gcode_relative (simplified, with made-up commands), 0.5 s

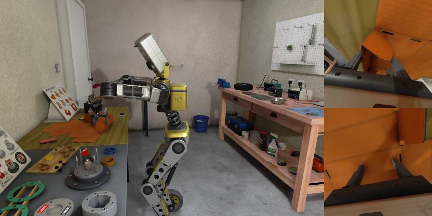R 554 -49 16, 18 0 -98, 1 -100 0, 80. L 462 65 59, 0 -42 -91, 100 0 0, 79. Base. Camera -22 1437 514, 4 -97 -24, -100 -4 -1

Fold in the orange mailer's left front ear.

T1 G91 G1 X0.0 Y0.0 Z0.0 A0.0 B0.0 C0.0 S80.2
T2 G91 G1 X13.3 Y53.5 Z0.0 A0.8 B-0.2 C0.0 S87.5
